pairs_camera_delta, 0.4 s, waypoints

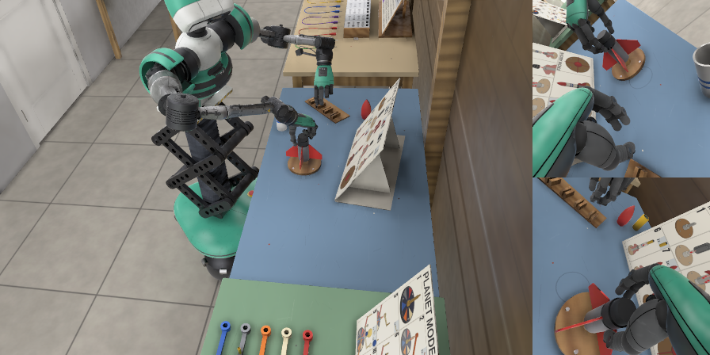R 134 -142 1743, 11 74 66, 81 -45 37, 52, tips 15 13 124, 24 80 126, 7 80 125, -10 40 66, -21 39 60. L 219 -317 1925, 10 74 67, 17 -67 72, 23, tips 15 -28 124, 24 -66 125, 6 -66 125, -10 -40 66, -22 -39 60. Base. Camera 1193, -10 -74 -67

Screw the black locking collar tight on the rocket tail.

R: position x=+1 y=+1 z=-1 rotation rx=-4.0 ry=-28.9 rz=-25.7 grip=+1 thumb thumb_x=+0 thumb_y=+0 thumb_z=+0 index index_x=+0 index_y=+0 index_z=+0 middle middle_x=+0 middle_y=+1 middle_z=+0 ring ring_x=+0 ring_y=-1 ring_z=+0 little little_x=+0 little_y=+0 little_z=+0 | L: position x=+0 y=+0 z=+0 thumb thumb_x=+0 thumb_y=+0 thumb_z=+0 index index_x=+0 index_y=+0 index_z=+0 middle middle_x=+0 middle_y=+0 middle_z=+0 ring ring_x=+0 ring_y=+0 ring_z=+0 little little_x=+0 little_y=+0 little_z=+0 | base forward=+0 left=+0 turn_left=+0.0
